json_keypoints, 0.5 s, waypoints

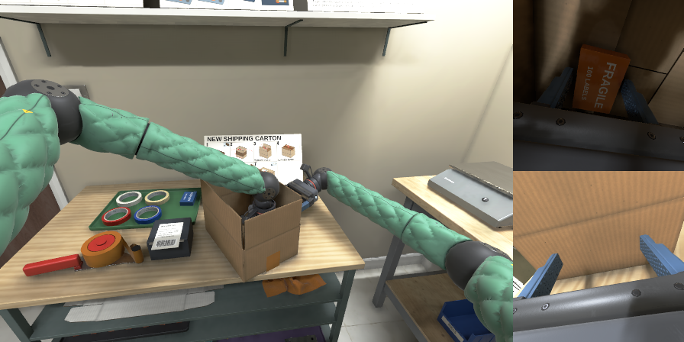R 862 -82 97, -56 80 -20, 82 57 0, 108. L 749 -12 24, 0 0 -100, 82 57 0, 68. Base. Camera 158 0 572, 90 2 -44, 2 -100 0
{"right": {"points": [928.6, -178.9, 121.4, 809.0, -118.9, 97.2, 914.2, -45.9, 97.3]}, "left": {"points": [749.0, -12.5, 144.3, 785.3, 12.8, 24.4, 713.3, -37.4, 24.1]}, "base": [0.0, 0.0, 0.000]}

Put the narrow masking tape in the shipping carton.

{"right": {"points": [928.3, -178.8, 122.4, 808.6, -118.9, 98.1, 913.8, -45.8, 98.0]}, "left": {"points": [748.9, -11.5, 322.1, 785.1, 13.7, 202.3, 713.1, -36.4, 202.0]}, "base": [-0.1, 0.0, 0.000]}
